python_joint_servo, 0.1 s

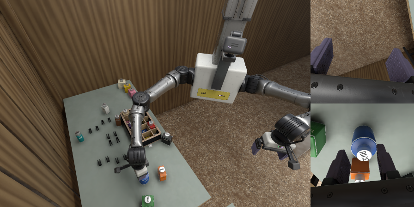R joints 88 36 -91 55 90 -88 -112, 679 -352 122, 0 0 -100, -75 -66 0, 48. L joints 115 36 -97 88 110 -98 53, 552 191 334, 0 0 -100, 0 -100 0, 94. Torso joints 242. Camera 1001 -194 961, -70 -16 -70, -23 97 0
right.servo_j([1.539, 0.627, -1.588, 0.962, 1.566, -1.531, -1.953])
right.gripper.move(0.048)
left.servo_j([2.002, 0.625, -1.693, 1.540, 1.915, -1.713, 0.918])
left.gripper.move(0.094)
torso.move(0.242)

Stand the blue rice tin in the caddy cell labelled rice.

right.servo_j([1.521, 0.640, -1.587, 1.011, 1.558, -1.514, -1.916])
